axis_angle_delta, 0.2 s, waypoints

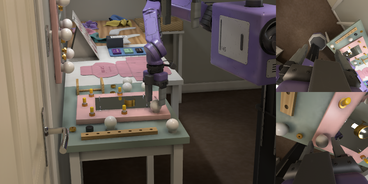R 348 -208 75, 0 0 -100, 43 -90 0, 61. L 420 180 454, 0 0 -100, 46 -89 0, 94. Base. Camera 967 1364 662, -31 -90 -31, -94 33 -2

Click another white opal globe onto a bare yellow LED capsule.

right position: 7.2 1.6 5.1; rotation: 0.68 -0.39 -0.62 0.3; gripper: 6.5
left position: 0.0 0.1 0.0
base: 0.0 0.0 0.0
